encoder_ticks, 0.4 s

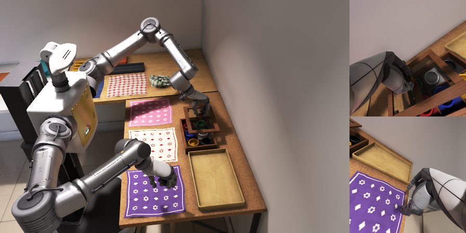R joints 67 91 -57 127 -109 67 -121, 512 -299 907, 0 0 -100, 100 0 0, 36, tips 13 15 134, 16 87 135, 7 47 80, -11 43 71. L joints 107 58 -105 101 -108 61 -95, 654 169 889, 0 1 -100, -98 -20 0, 16, tips 16 -34 134, 25 -66 135, 7 -65 136, -11 -60 131. Torso joints 574. Base. Camera 641 -988 1805, -8 78 -63, 100 8 -4
2809,3088,1398,3491,807,2808,671,36,13,15,134,16,87,135,7,47,80,-11,43,71,3270,2707,856,3198,819,2741,963,16,16,-34,134,25,-66,135,7,-65,136,-11,-60,131,574,0,0,2048

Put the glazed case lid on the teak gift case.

2811,3089,1399,3491,811,2809,669,36,12,14,134,16,87,135,7,47,80,-11,44,71,3291,2634,866,3200,826,2782,1034,1,16,-48,129,24,-56,132,6,-61,133,-11,-61,131,572,0,0,2048
